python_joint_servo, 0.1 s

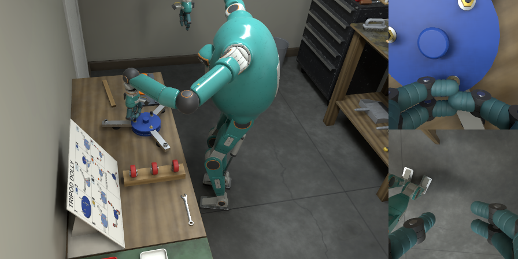R joints 70 96 -41 131 -69 96 -62, 306 -311 209, 0 0 -100, 47 -88 0, 40, tips 0 -29 145, 12 28 146, -12 28 146. L joints 54 76 -45 100 -96 89 111, 444 374 52, 1 -1 -100, 23 97 -1, 0, tips 0 4 125, 12 -3 128, -12 -2 129. Torso joints 484. Base. Camera 47 1694 1187, 6 -75 -66, -99 -13 5
right.servo_j([1.221, 1.679, -0.721, 2.281, -1.206, 1.669, -1.084])
right.gripper.move(0.040)
right.move_thumb(0.000, -0.029, 0.145)
right.move_index(0.012, 0.028, 0.146)
right.move_middle(-0.012, 0.028, 0.146)
left.servo_j([0.942, 1.322, -0.790, 1.740, -1.668, 1.550, 1.938])
left.gripper.move(0.000)
left.move_thumb(0.000, 0.004, 0.125)
left.move_index(0.012, -0.003, 0.128)
left.move_middle(-0.012, -0.002, 0.129)
torso.move(0.484)
base.move(0.000, 0.000, 0.000)

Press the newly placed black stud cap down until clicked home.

right.servo_j([1.230, 1.678, -0.716, 2.280, -1.203, 1.674, -1.080])
right.gripper.move(0.039)
right.move_index(0.012, 0.027, 0.146)
left.servo_j([0.928, 1.312, -0.800, 1.736, -1.679, 1.532, 1.936])
left.move_thumb(0.000, 0.001, 0.127)
left.move_index(0.012, -0.001, 0.128)
left.move_middle(-0.012, 0.000, 0.128)
torso.move(0.483)
